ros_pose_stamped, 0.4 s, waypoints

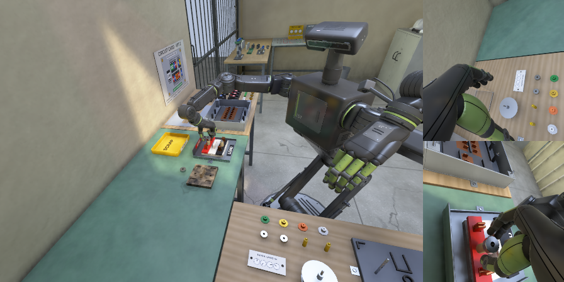R 485 -274 929, 0 1 -100, -96 -28 0, 35, tips 15 22 124, 24 71 126, 6 73 125, -10 41 66, -22 39 59. L 337 372 1172, 0 0 -100, -100 0 0, 96, tips 15 12 123, 21 -106 124, 4 -106 125, -13 -107 122, -28 -104 102. Base. Camera 739 587 1537, -25 -78 -58, -93 36 -8
right_pose: {position: {x: 0.4851, y: -0.2741, z: 0.9291}, orientation: {x: -0.800, y: 0.601, z: 0.004, w: 0.005}}
right_gripper: {position: 0.0351}
right_thumb: {thumb_x: 0.0152, thumb_y: 0.0219, thumb_z: 0.1244}
right_index: {index_x: 0.0236, index_y: 0.0715, index_z: 0.1255}
right_middle: {middle_x: 0.0059, middle_y: 0.0725, middle_z: 0.1250}
right_ring: {ring_x: -0.0100, ring_y: 0.0407, ring_z: 0.0660}
right_little: {little_x: -0.0215, little_y: 0.0394, little_z: 0.0592}
left_pose: {position: {x: 0.3371, y: 0.3719, z: 1.1716}, orientation: {x: 0.707, y: -0.707, z: 0.000, w: 0.001}}
left_gripper: {position: 0.0960}
left_thumb: {thumb_x: 0.0151, thumb_y: 0.0120, thumb_z: 0.1231}
left_index: {index_x: 0.0211, index_y: -0.1057, index_z: 0.1242}
left_middle: {middle_x: 0.0040, middle_y: -0.1062, middle_z: 0.1253}
left_ring: {ring_x: -0.0125, ring_y: -0.1069, ring_z: 0.1215}
left_little: {little_x: -0.0281, little_y: -0.1044, little_z: 0.1022}
base: {forward: 0.0000, left: 0.0000, turn_left: 0.000}

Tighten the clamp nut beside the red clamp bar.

right_pose: {position: {x: 0.4854, y: -0.2744, z: 0.9293}, orientation: {x: -0.793, y: 0.610, z: 0.000, w: 0.005}}
right_gripper: {position: 0.0245}
right_thumb: {thumb_x: 0.0152, thumb_y: 0.0269, thumb_z: 0.1244}
right_index: {index_x: 0.0236, index_y: 0.0647, index_z: 0.1256}
right_middle: {middle_x: 0.0059, middle_y: 0.0685, middle_z: 0.1250}
right_ring: {ring_x: -0.0100, ring_y: 0.0406, ring_z: 0.0655}
right_little: {little_x: -0.0213, little_y: 0.0394, little_z: 0.0593}
left_pose: {position: {x: 0.3369, y: 0.3725, z: 1.1714}, orientation: {x: 0.707, y: -0.707, z: -0.001, w: 0.001}}
